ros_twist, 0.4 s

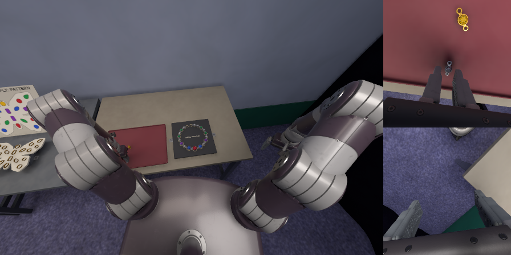R 326 -390 138, 0 0 -100, 43 91 0, 94. L 265 404 40, -1 -1 -100, 21 -98 1, 23. Base. Camera 12 5 790, 55 4 -83, 7 -100 0

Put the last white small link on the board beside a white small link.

right_twist: {linear: {x: 0.000, y: 0.000, z: 0.000}, angular: {x: 0.00, y: 0.00, z: 0.00}}
right_gripper: {position: 0.094}
left_twist: {linear: {x: 0.006, y: -0.001, z: -0.042}, angular: {x: 0.00, y: 0.00, z: 0.00}}
left_gripper: {position: 0.023}
cmd_vel: {linear: {x: 0.000, y: 0.000}, angular: {z: 0.000}}
